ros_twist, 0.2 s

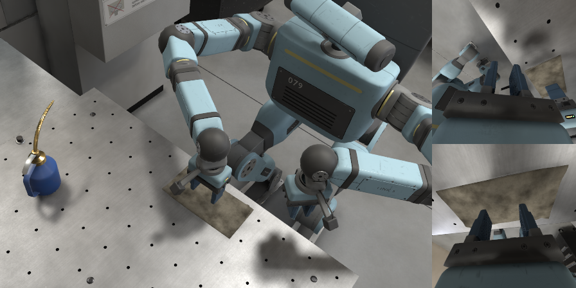R 681 0 921, 0 0 -100, 3 -100 0, 54. L 604 214 972, 0 0 -100, 74 -67 0, 26. Camera 1237 359 1864, -55 -35 -76, -63 77 10

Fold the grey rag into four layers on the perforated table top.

right_twist: {linear: {x: 0.004, y: 0.037, z: -0.018}, angular: {x: 0.00, y: 0.00, z: 0.03}}
right_gripper: {position: 0.054}
left_twist: {linear: {x: -0.007, y: 0.041, z: 0.017}, angular: {x: 0.00, y: 0.00, z: 0.00}}
left_gripper: {position: 0.026}
